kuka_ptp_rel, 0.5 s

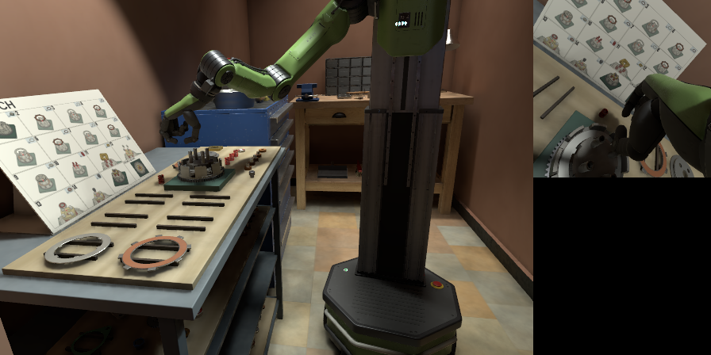R joints 23 40 80 -91 65, 509 -546 938, -1 -6 -100, 22 -97 5, 7, tips 17 31 106, 18 63 108, 6 43 73, -10 41 65. Torso joints 762. Base. Camera 1240 -11 1121, -88 -36 -31, -36 93 -5

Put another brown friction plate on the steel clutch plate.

PTP_REL {A1 0.51, A2 0.11, A3 0.35, A4 -1.25, A5 0.68}
GRIP(7.0)
SET_middle({middle_x 0.8, middle_y 0.0, middle_z 1.1})
